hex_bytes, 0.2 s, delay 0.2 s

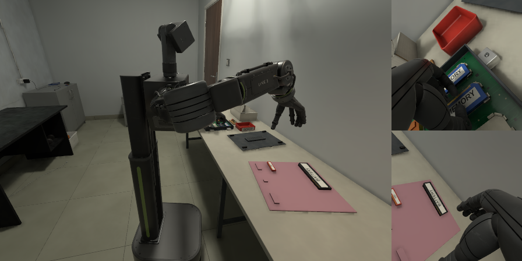R 311 232 575, 0 100 0, 92 0 40, 81, tips 13 -10 103, 18 89 104, 3 90 105, -11 90 102, -24 88 86. L 212 545 1348, 0 100 0, -98 0 -20, 7, tips 15 -26 90, 15 -53 92, 6 -36 62, -9 -34 56, -18 -33 50. Base. Camera 572, 0 41 91, 100 -1 0

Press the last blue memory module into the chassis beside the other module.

8008008008008008000008008008008008008008008008008008008008008008007FA7FE83A800800800F937FF7A87ED80C8467E0800800800800800800800800800800800800
